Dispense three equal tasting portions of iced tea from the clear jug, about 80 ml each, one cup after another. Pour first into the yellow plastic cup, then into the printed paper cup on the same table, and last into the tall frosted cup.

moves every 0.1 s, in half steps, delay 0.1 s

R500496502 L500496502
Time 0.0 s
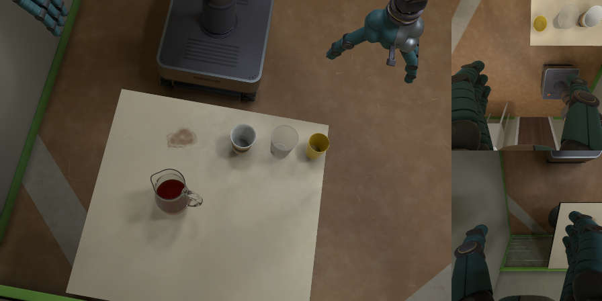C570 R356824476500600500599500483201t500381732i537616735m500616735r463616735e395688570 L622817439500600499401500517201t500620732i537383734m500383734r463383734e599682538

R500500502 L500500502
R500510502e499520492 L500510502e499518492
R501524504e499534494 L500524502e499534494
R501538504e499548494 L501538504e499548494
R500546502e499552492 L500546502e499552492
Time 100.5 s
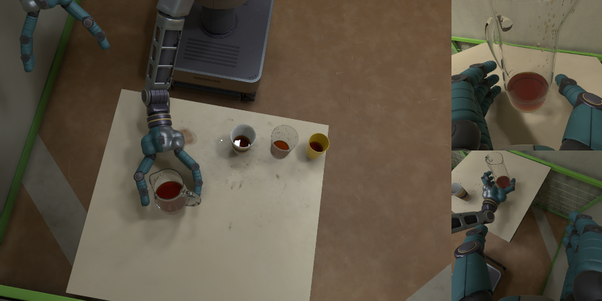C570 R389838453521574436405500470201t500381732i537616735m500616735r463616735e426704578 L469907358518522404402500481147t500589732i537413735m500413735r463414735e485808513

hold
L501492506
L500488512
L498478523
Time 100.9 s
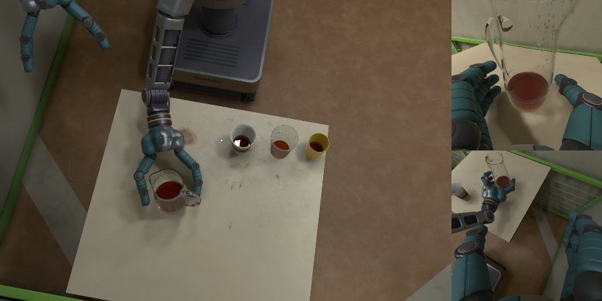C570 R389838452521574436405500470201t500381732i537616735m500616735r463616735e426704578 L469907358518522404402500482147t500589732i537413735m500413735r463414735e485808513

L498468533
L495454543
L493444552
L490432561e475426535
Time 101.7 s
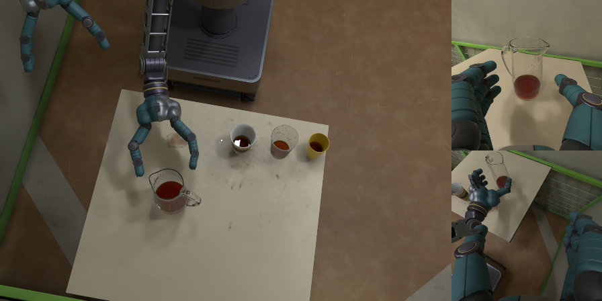C570 R389838453521574436405500469201t500381732i537616735m500616735r463616735e426704578 L464884381516522404401500483147t500589732i537413735m500413735r463414735e476775527

L492422562500496500500e491430544
L492424558
L493434552
L494452538
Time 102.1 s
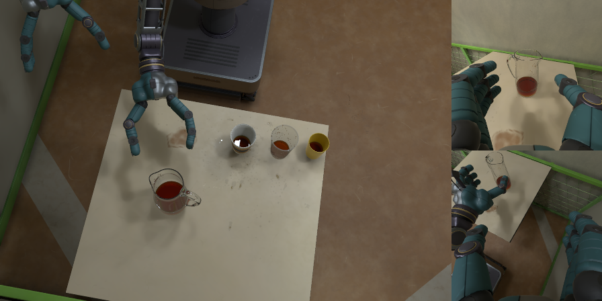C570 R389838453521574436405500469201t500381732i537616735m500616735r463616735e426704578 L462870393516523404401500483147t500589732i537413735m500413735r463414735e476759537

L498468525
L502482512
hold
hold
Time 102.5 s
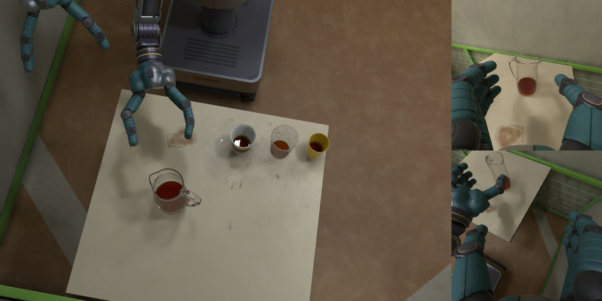C570 R389838453521574436405500470201t500381732i537616735m500616735r463616735e426704578 L462866396518523404402500482147t500589732i537413735m500413735r463414735e476756539

hold
hold
hold
L504496501
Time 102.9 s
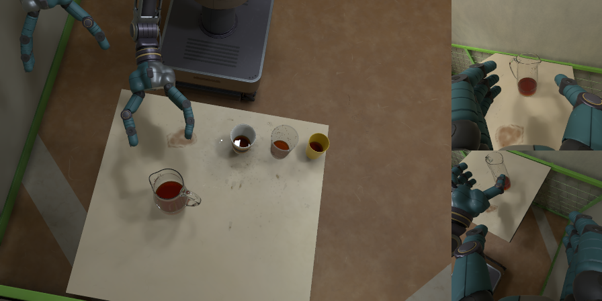C570 R389838453521574436405500470201t500381732i537616735m500616735r463616735e426704578 L462866396518522404402500482147t500589732i537413735m500413735r463414735e476756539

L506496501
hold
hold
hold
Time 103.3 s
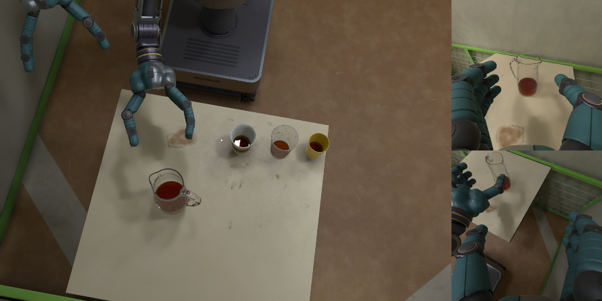C570 R389838453521574436405500470201t500381732i537616735m500616735r463616735e426704578 L462866396518522404402500482147t500589732i537413735m500413735r463414735e476756539

hold
hold
hold
hold
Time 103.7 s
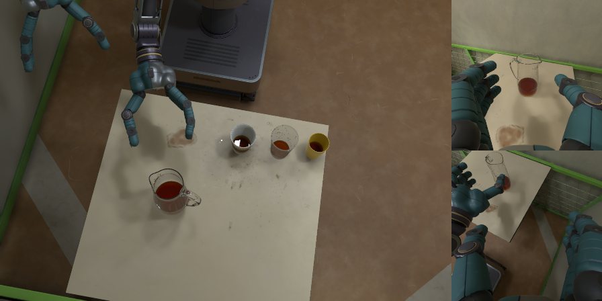C570 R389838453521574436405500470201t500381732i537616735m500616735r463616735e426704578 L462866396518522404402500482147t500589732i537413735m500413735r463414735e476756539

hold
hold
hold
hold
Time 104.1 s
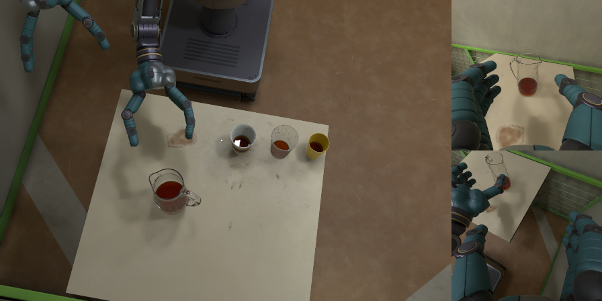C570 R389838453521574436405500470201t500381732i537616735m500616735r463616735e426704578 L462866396518522404402500482147t500589732i537413735m500413735r463414735e476756539

hold
hold
hold
hold
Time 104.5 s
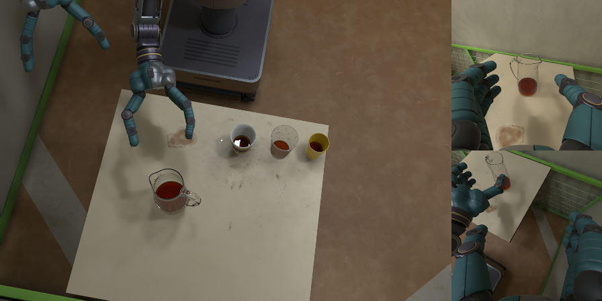C570 R389838453521574436405500470201t500381732i537616735m500616735r463616735e426704578 L462866396518522404402500482147t500589732i537413735m500413735r463414735e476756539

done
